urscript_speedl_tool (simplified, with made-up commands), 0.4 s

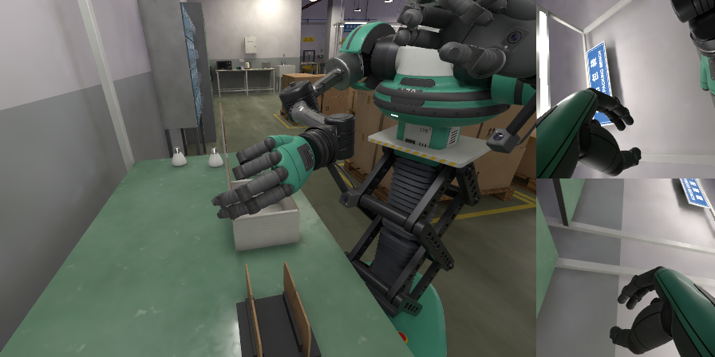R -56 174 291, -93 35 -13, 1 -33 -94, 32, tips 15 23 125, 23 70 125, 6 70 125, -10 40 66, -21 39 60. L 151 -9 268, -83 -3 -56, 49 44 -75, 32, tips 15 -23 125, 23 -70 125, 7 -70 125, -10 -41 66, -21 -39 60. Base. Camera 422, -1 44 90, 100 2 0

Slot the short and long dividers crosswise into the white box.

right: speedl(in_tool([0.057, -0.057, 0.001, 0.34, 0.43, 0.47]), a=5)
right: rq_move(170)
right: set_thumb([0.000, 0.000, 0.000])
right: set_index([0.000, 0.000, 0.000])
right: set_middle([0.000, 0.000, 0.000])
right: set_ring([0.000, 0.000, 0.000])
right: set_little([0.000, 0.000, 0.000])
left: speedl(in_tool([0.048, 0.037, -0.011, -0.07, 0.37, -0.29]), a=5)
left: rq_move(171)
left: set_thumb([0.000, 0.000, 0.000])
left: set_index([0.000, 0.000, 0.000])
left: set_middle([0.000, 0.000, 0.000])
left: set_ring([0.000, 0.000, 0.000])
left: set_little([0.000, 0.000, 0.000])
set_base([0.000, 0.000, 0.000])
